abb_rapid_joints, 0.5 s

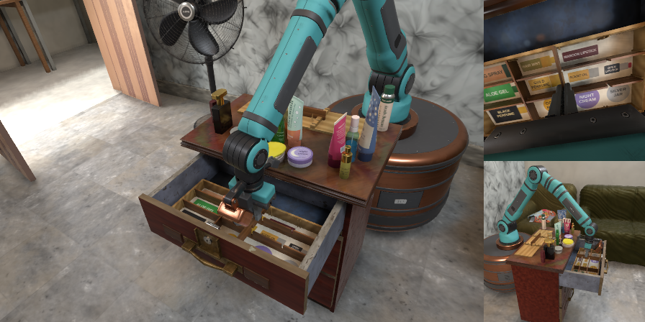R joints -6 35 99 -1 51 -9, 845 84 527, -9 -3 -100, -29 96 0, 3. Camera 1217 555 1152, -47 -65 -59, -77 63 -8
MoveAbsJ [-6.5,35.1,98.6,-1.4,51.3,-9.5], vmax, fine, tool0;
g_MoveTo 2.7;

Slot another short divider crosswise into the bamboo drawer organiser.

MoveAbsJ [-6.5,35.8,98.3,-1.4,50.7,-9.4], vmax, fine, tool0;
g_MoveTo 0.0;
